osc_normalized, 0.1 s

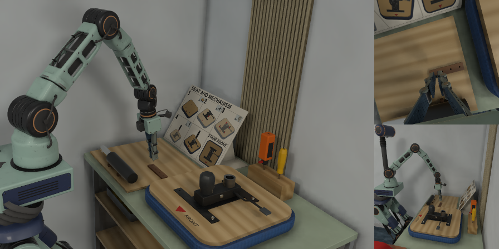R 550 101 793, 16 -2 -99, -13 -99 0, 10. Base. Camera -390 -1142 1563, 62 69 -37, 76 -65 6

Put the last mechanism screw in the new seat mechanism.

[-0.039, -0.127, 0.044, 0.000, 0.000, 0.000, 1.00, 0.000, 0.000, 0.000]
